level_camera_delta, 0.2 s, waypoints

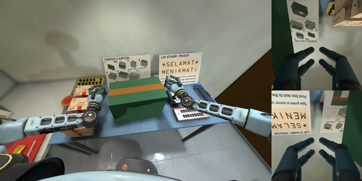R 237 435 489, -25 6 97, -97 -1 -25, 12, tips 18 -14 131, 19 14 131, -19 14 131, -19 -13 131. L -240 437 404, -8 6 99, -100 0 -8, 12, tips 19 14 131, 19 -14 131, -19 -14 131, -19 14 131. Base. Head 6 49. Camera 669, 0 75 66, 100 0 0

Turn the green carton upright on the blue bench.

R497532463512499503499t500500500i500500500m500500500r500500500 L513531463513499501501t500500500i500500500m500500500r500500500 B500500500 E501500
